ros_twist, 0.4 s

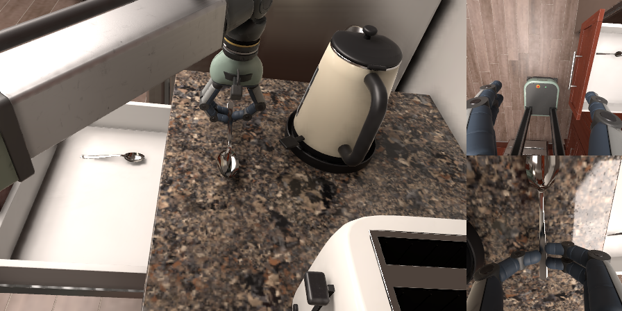R 599 -593 943, 0 0 -100, -2 100 0, 5, tips 0 -13 130, 12 9 130, -12 9 130. L 555 -15 1101, 0 0 -100, 0 -100 0, 126, tips 0 75 145, 12 -74 147, -12 -74 147. Camera 15 -528 1435, 70 -10 -71, -2 -99 13

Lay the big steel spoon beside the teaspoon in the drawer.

right_twist: {linear: {x: 0.000, y: 0.000, z: 0.007}, angular: {x: 0.00, y: 0.00, z: 0.00}}
right_gripper: {position: 0.000}
right_thumb: {thumb_x: 0.000, thumb_y: 0.000, thumb_z: 0.000}
right_index: {index_x: 0.000, index_y: 0.000, index_z: 0.000}
right_middle: {middle_x: 0.000, middle_y: 0.000, middle_z: 0.000}
left_twist: {linear: {x: 0.000, y: 0.000, z: 0.000}, angular: {x: 0.00, y: 0.00, z: 0.00}}
left_gripper: {position: 0.126}
left_thumb: {thumb_x: 0.000, thumb_y: 0.000, thumb_z: 0.000}
left_index: {index_x: 0.000, index_y: 0.000, index_z: 0.000}
left_middle: {middle_x: 0.000, middle_y: 0.000, middle_z: 0.000}
